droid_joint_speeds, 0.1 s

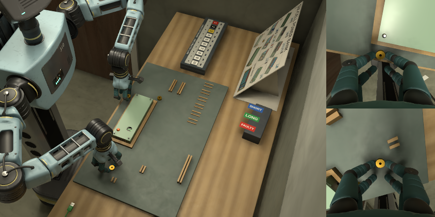R joints 90 70 -101 131 -97 81 3, 363 -234 30, 1 0 -100, -52 -86 -1, 17, tips 19 -17 131, 19 16 131, -19 17 131, -19 -17 131. L joints 101 40 -111 133 -93 74 5, 314 98 29, 0 0 -100, 6 -100 0, 18, tips 19 17 132, 19 -17 131, -19 -17 131, -19 17 131. Torso joints 634. Base. Camera 716 -782 1199, -15 58 -80, 97 25 0

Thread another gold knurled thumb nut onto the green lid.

[0.00, 0.00, 0.00, 0.00, 0.00, 0.00, 0.00, 0.99, 0.000, 0.045, -0.022, 0.000, -0.053, -0.029, 0.000, -0.053, -0.020, 0.000, 0.042, -0.020, 0.00, 0.00, 0.00, 0.00, 0.00, 0.00, 0.00, 0.98, 0.000, -0.035, -0.018, 0.000, 0.045, -0.018, 0.000, 0.043, -0.020, 0.000, -0.042, -0.020, 0.000, 0.000, 0.000, 0.00]
